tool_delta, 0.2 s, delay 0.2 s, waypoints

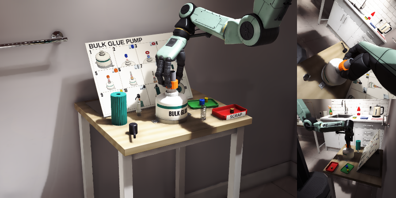R 82 460 1465, 0 100 0, -71 0 -70, 37, tips 20 27 149, 31 83 150, 8 84 150, -14 52 67. Camera 607, 0 34 94, 100 1 0

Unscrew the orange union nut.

R500500500501501545505t500497500i499503500m500503500r500499501
